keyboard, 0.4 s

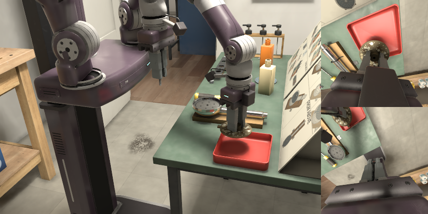R -26 326 845, 1 100 0, -60 0 -80, 10. L 184 495 834, -1 100 2, -77 0 -64, 26. Base. Camera 577, -3 45 89, 100 7 0

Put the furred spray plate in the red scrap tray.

R> x10 L> d6 f14 s20 x25
